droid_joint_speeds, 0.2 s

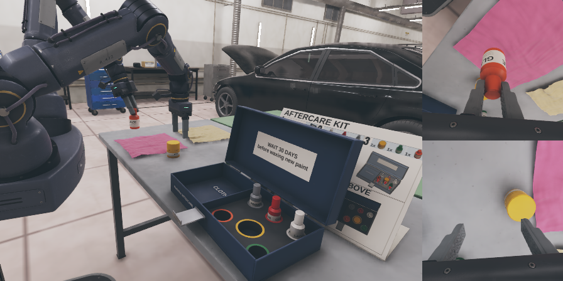R joints -25 71 20 63 -40 65 49, 510 129 120, 2 0 -100, -14 99 0, 81. L joints 28 8 -3 128 14 26 -82, 362 314 173, 32 -24 -91, 60 80 0, 22. Torso joints 570. Base. Camera 247 -770 403, 38 87 -32, 92 -39 4

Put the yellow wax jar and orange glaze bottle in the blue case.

[-0.33, 0.35, 0.03, -0.59, 0.13, 0.29, 0.04, 0.26, 0.00, 0.00, 0.00, 0.01, 0.00, -0.01, 0.01, 1.00, 0.000, 0.000, 0.000, 0.00]
